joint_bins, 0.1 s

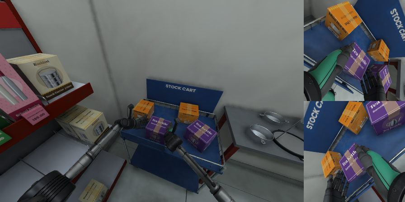R joints 9 16 -35 97 -12 -49 149, 533 -50 879, 68 66 -32, 41 -70 -59, 30, tips 55 104 74, 26 143 97, 4 153 102, -18 145 98, -40 123 85. L joints 28 18 -34 73 63 -44 64, 552 -2 880, -3 -95 -32, -79 -17 59, 30, tips 56 -104 75, 27 -144 97, 5 -153 102, -17 -145 97, -39 -121 88. Torso joints 356. Base. Head 0 36. Camera 102 0 1427, 79 0 -61, 0 -100 0

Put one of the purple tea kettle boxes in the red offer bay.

130 126 129 119 128 134 128 80 128 128 128 128 128 128 128 128 128 128 128 128 128 128 128 132 122 128 115 132 131 119 80 128 128 128 128 128 128 128 128 128 128 128 128 128 128 128 128 128 128 128 128 128
